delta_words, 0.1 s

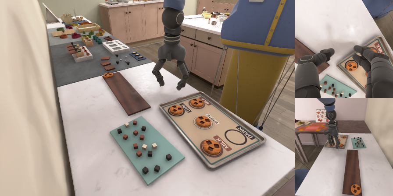R 87 365 624, 1 100 0, 95 -1 -30, 56, tips 0 -40 177, 15 38 178, -15 39 178. Camera 1219, -3 58 82, 100 5 0

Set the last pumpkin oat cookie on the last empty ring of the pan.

R left 45 up 1 away 31 tipleft 1 open 1t500500500i500500500m500500500
